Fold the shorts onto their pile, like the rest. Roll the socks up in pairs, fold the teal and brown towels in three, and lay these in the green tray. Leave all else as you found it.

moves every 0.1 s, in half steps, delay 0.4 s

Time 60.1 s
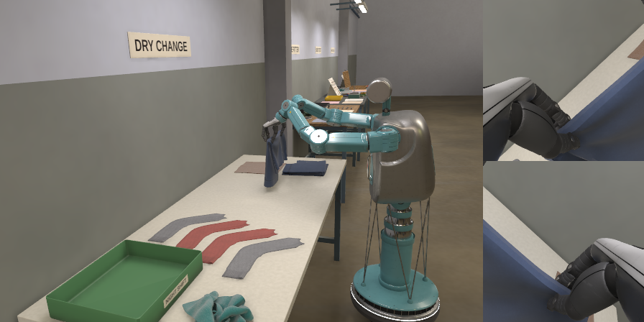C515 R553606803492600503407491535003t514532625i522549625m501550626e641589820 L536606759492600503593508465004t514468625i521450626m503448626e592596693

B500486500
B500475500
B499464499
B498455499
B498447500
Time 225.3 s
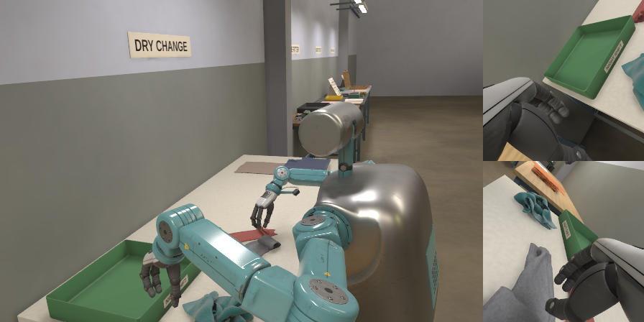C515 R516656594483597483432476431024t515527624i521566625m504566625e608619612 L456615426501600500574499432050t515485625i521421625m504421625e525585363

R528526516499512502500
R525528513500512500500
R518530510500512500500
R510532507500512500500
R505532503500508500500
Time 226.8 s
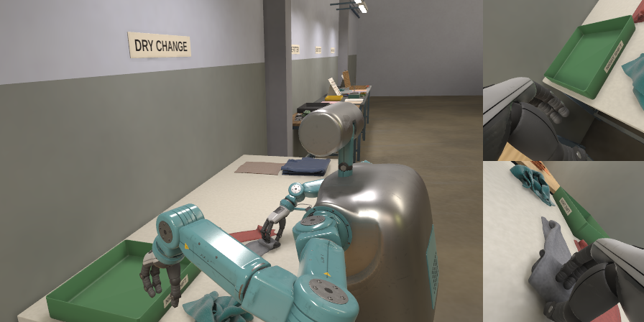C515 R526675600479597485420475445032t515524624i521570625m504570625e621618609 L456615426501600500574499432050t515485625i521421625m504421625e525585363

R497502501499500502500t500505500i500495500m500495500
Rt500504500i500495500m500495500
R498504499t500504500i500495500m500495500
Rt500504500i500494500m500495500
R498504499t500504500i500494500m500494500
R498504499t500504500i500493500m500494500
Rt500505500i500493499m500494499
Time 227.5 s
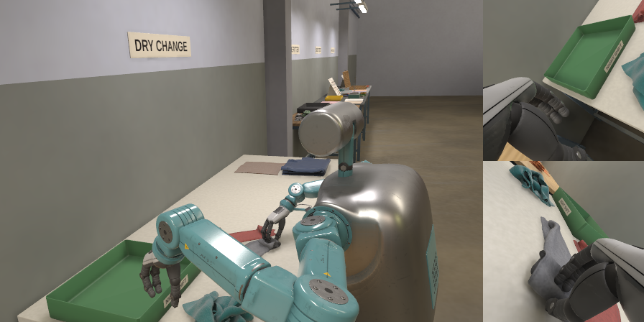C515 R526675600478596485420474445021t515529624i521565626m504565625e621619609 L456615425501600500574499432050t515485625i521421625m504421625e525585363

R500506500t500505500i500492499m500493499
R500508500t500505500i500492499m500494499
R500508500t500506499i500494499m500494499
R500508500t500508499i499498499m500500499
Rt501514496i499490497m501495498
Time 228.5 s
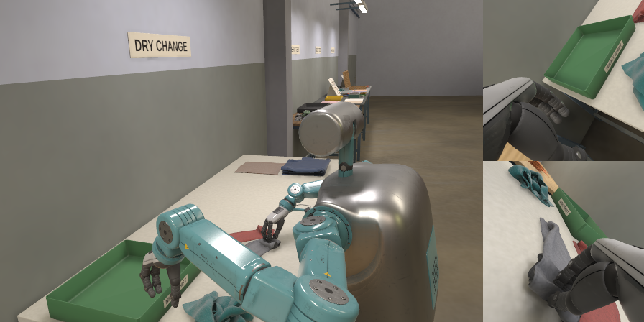C515 R525675599478596485421473445005t515536625i521556627m504556625e621620609 L456615425501600500574499432050t515485625i521421625m504421625e525585363

hold
Ri499478490
Rm501489495
R500506500502500497500
R498498499506498492500i499477490
R496488495510496485500t504532485
R491478492514494480500
R490472490516494480500t504533485m501489495
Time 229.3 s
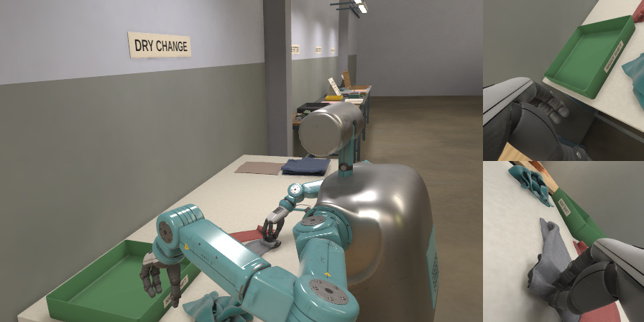C515 R525675599478596485421473445002t514536625i520553626m503554625e621620609 L456615425501600500574499432050t515485625i521421625m504421625e525585363

R488472489517492478500i499478490e459490511
R485476487520492475500
R481478485521492473500
R481480482523492474500
R481484482523490474500t504535485i498478490m502489495
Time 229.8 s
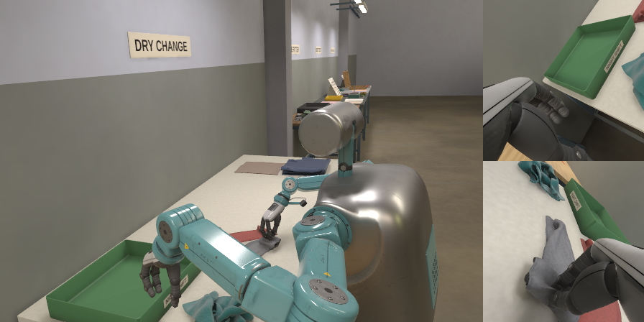C515 R524671598493600495420492440002t514535626i520552626m503552625e616618611 L456615426501600500574499432050t515485625i521421625m504421625e525585363

R481488482523490474500
R480492479523492474500
R480492479523492477500t504537484
R482494480522492479500
R482498483519492479500
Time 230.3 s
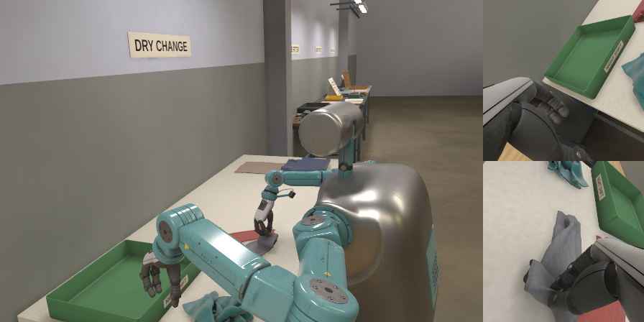C515 R520665594517597515427522435001t515534626i521550626m503551625e600618612 L456615426501600500574499432050t515485625i521421625m504421625e525585363

R484500484517492482500
R487500487515494486500
R493498493
R497500498
hold
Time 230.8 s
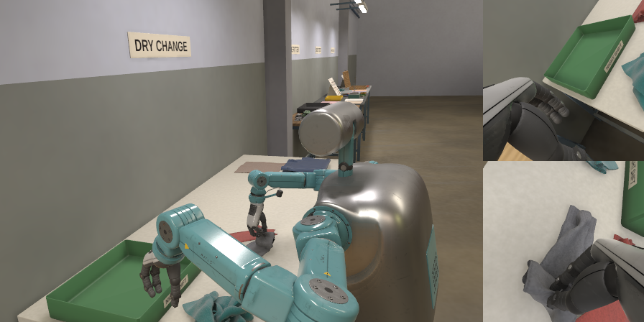C515 R516664590534587535439549437001t515534626i521550625m503551625e581618610 L456615426501600500574499432050t515485625i521421625m504421625e525585363

hold
R495508494506498495500
R491514489511496491500
R487516484515496489500
R484518481516494487500
R480520479517494485500
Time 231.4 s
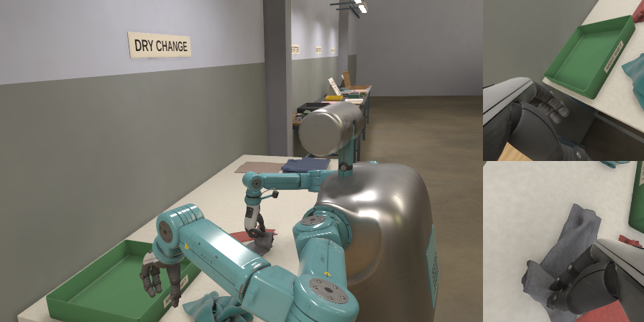C515 R514663589537584540443554439001t515534626i521550625m503550625e575618608 L456615426501600500574499432050t515485625i521421625m504421625e525585363

R479520478519492484500
R478518475520492485500
R478518475520492485500e446490463
R480516476516492487500e451484466
R480510479514494490500i497480490e458486469
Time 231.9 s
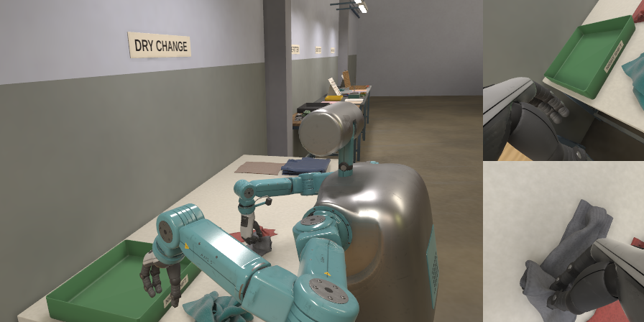C515 R511668585544573552452568444001t515534626i521549625m503550625e564619602 L456615426501600500574499432050t515485625i521421625m504421625e525585363

R484508481510494492500
R486506485508496496500
R491502492504498498500
hold
R498500499
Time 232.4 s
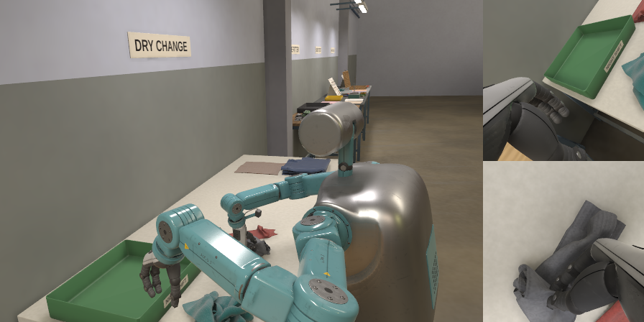C515 R505671580549558565465582454001t515534626i521549625m503550625e551617593 L456615426501600500574499432050t515485625i521421625m504421625e525585363

hold
hold
R502498501
Rt502527489i498489494m501497497e499488504
R502496504t501508496i499505499m501508499
R502494504t500494498i499515500m501515500e499484504
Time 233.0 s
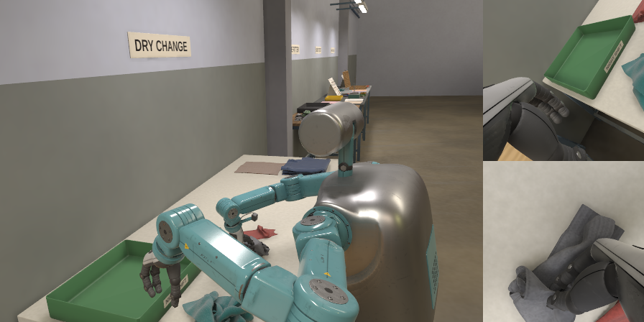C515 R503672578549554568468584456001t515534626i522549625m503550625e547617589 L456615426501600500574499432050t515485625i521421625m504421625e525585363

Rt500490499i499516501m501514501e499488504
R501496503t500488500i499515500m500511501
R503496502t500494500i500506499m500505500
R502494504t500499500i500501499m500501500
R502494501i501498500
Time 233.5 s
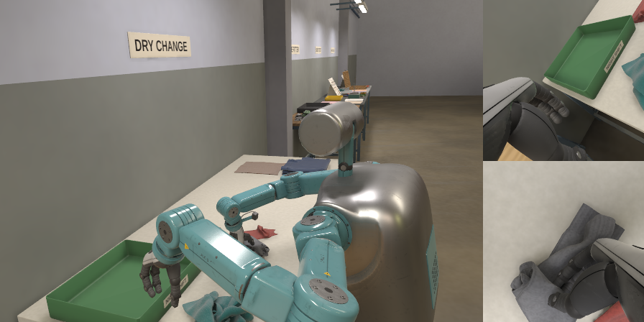C515 R504671579549554568468584456011t515534624i521559625m504561625e547614590 L456615426501600500574499432050t515485625i521421625m504421625e525585363

R502496501
hold
hold
hold
hold
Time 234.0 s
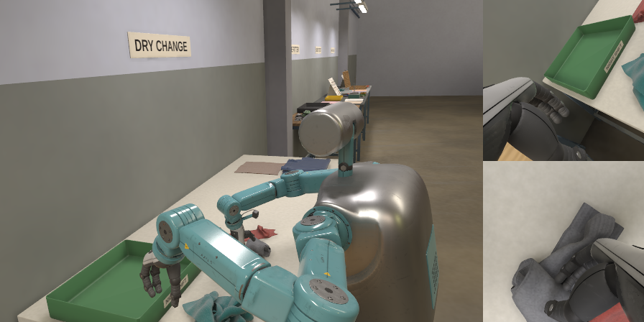C515 R504669579549554568468584456027t515526624i521568625m504568625e548613591 L456615426501600500574499432050t515485625i521421625m504421625e525585363

hold
R491498489
R483498476
R480494472499500502500
R483490476496500502500
R485472480490500508500
R486456481482500512500
R493458488479500517500
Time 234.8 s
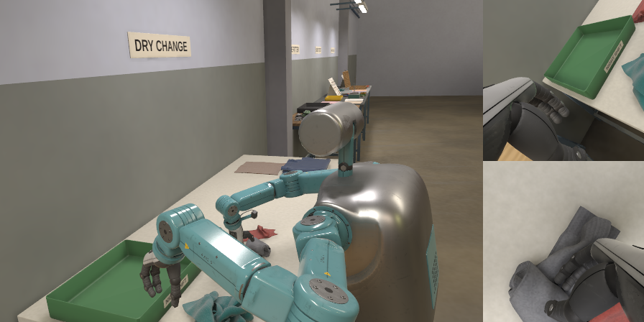C515 R503669577549554568468584456026t515526624i522567625m504567625e546613589 L456615426501600500574499432050t515485625i521421625m504421625e525585363

R498470496478502519500
R501484503475504519500
R503494507474506521500
R506498509473506522500
R507496512474506524500
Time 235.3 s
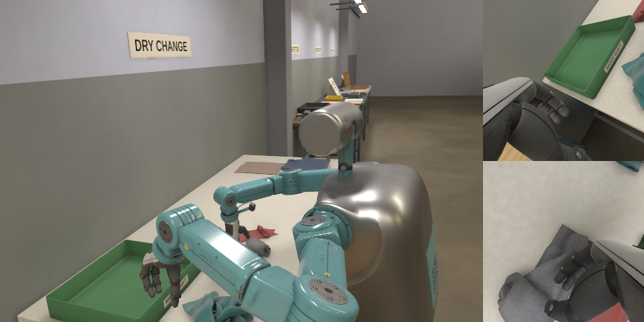C515 R499662571544566562461575447026t515526624i522567625m504567625e546610590 L456615425501600500574499432050t515485625i521421625m504421625e525585363

R510496514474506524500
R513498516471508524500
R512498521471508524500
R515498525474506524500
R518498527474506524500e576508528
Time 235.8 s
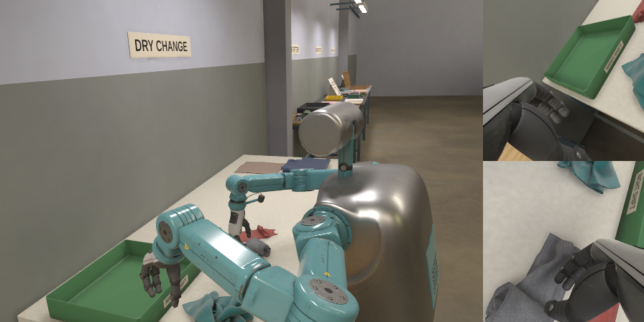C515 R499660572531586542446552434026t515526624i522567625m504567625e558613600 L456615426501600500574499432050t515485625i521421625m504421625e525585363

R520498531474506524500
R522500535475506522500
R524502536476506520500
R526500537476506520500
R527500538478506519500
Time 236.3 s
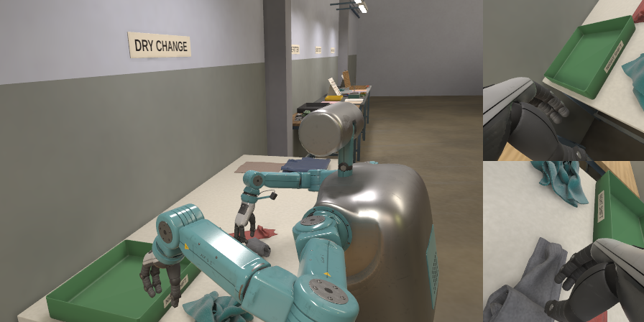C515 R502660577512598518433521429026t515526624i522567625m504567625e577617609 L456615426501600500574499432050t515485625i521421625m504421625e525585363

R526502540479506517500
R526502540481504516500
R524500539485504514500
R522500535487504513500
R514500519
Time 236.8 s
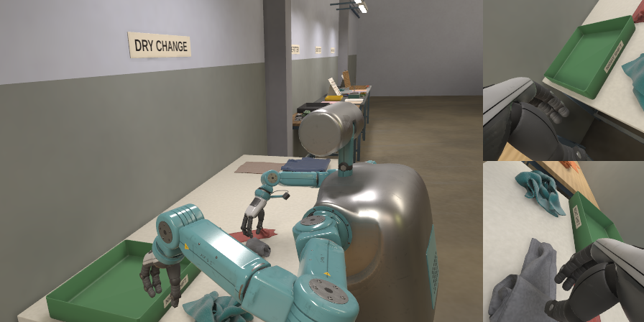C515 R507660584494600498428494431026t515526624i522567625m504567625e597619612 L456615426501600500574499432050t515485625i521421625m504421625e525585363

R505502506
R500500500500500500500
hold
R499502502t500497500i500503500m500503500
R495512504t500495500i500505500m500505500
